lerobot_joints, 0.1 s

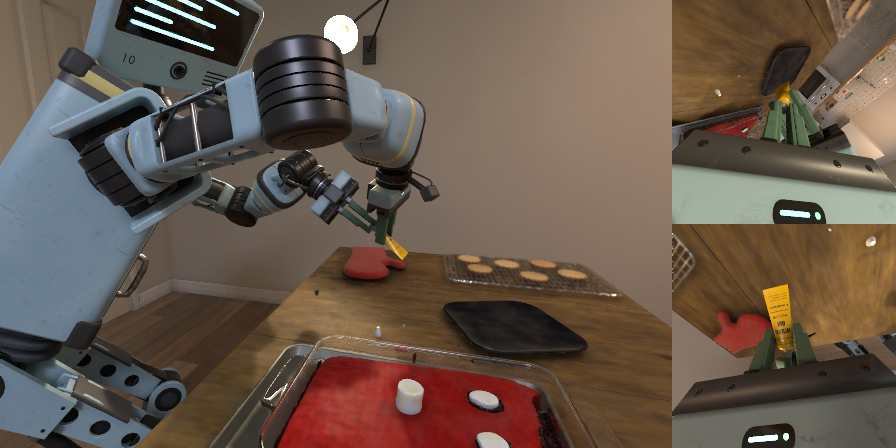R joints -28 120 59 101 -65 65 94, 537 -302 166, 13 33 -93, -85 -44 -28, 25. L joints 95 -15 -64 84 -153 69 148, 518 -273 184, 52 -64 -56, 65 -13 75, 9. Torso joints 339. Camera 80 -885 331, 49 85 -19, 87 -50 1
{"right_j1.pos": -28.4, "right_j2.pos": 119.7, "right_j3.pos": 59.0, "right_j4.pos": 101.3, "right_j5.pos": -64.9, "right_j6.pos": 65.4, "right_j7.pos": 93.7, "right_grip.pos": 23, "left_j1.pos": 94.7, "left_j2.pos": -15.0, "left_j3.pos": -64.5, "left_j4.pos": 84.3, "left_j5.pos": -152.6, "left_j6.pos": 68.7, "left_j7.pos": 147.6, "left_grip.pos": 8, "t1.pos": 339.2}

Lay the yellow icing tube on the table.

{"right_j1.pos": -28.4, "right_j2.pos": 119.7, "right_j3.pos": 59.0, "right_j4.pos": 101.3, "right_j5.pos": -64.8, "right_j6.pos": 65.4, "right_j7.pos": 93.7, "right_grip.pos": 22, "left_j1.pos": 94.7, "left_j2.pos": -15.0, "left_j3.pos": -64.5, "left_j4.pos": 84.2, "left_j5.pos": -152.7, "left_j6.pos": 68.6, "left_j7.pos": 147.5, "left_grip.pos": 6, "t1.pos": 339.2}
